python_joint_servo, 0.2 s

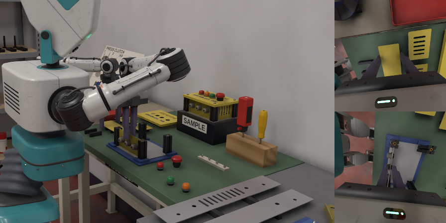R joints 116 19 -102 113 -68 79 -3, 341 -28 76, -1 -1 -100, 100 4 -1, 17. L joints 91 61 -86 114 92 -94 -35, 414 277 23, 0 0 -100, 100 5 0, 69. Torso joints 286. Base. Camera -399 -1337 598, 55 79 -27, 83 -56 3
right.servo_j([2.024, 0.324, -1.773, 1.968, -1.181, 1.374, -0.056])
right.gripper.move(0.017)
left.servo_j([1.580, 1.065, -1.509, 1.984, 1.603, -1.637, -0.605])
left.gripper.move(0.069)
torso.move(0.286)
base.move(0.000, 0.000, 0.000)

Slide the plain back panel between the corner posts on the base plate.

right.servo_j([2.050, 0.317, -1.722, 1.927, -1.133, 1.430, -0.130])
left.servo_j([1.626, 1.032, -1.486, 1.939, 1.694, -1.698, -0.590])
left.gripper.move(0.059)
